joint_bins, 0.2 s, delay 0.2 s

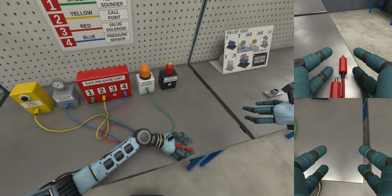R joints -16 39 45 127 70 -90 71, 417 -418 1064, 63 23 -74, 34 -94 0, 50, tips 19 -33 131, 19 33 131, -19 34 131, -19 -34 131. L joints 15 8 -52 89 76 -48 23, 340 -187 889, -7 -93 -36, -100 7 0, 33, tips 19 24 131, 19 -25 131, -19 -25 131, -19 25 131. Torso joints 759. Base. Head 0 48. Camera 131 -2 1457, 67 0 -74, 0 -100 0

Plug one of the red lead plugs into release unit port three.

128 128 128 128 128 128 128 115 128 128 128 128 128 128 128 128 128 128 128 128 128 128 128 128 128 128 128 41 128 126 128 128 130 128 128 130 128 128 126 128 128 128 128 128 128 128
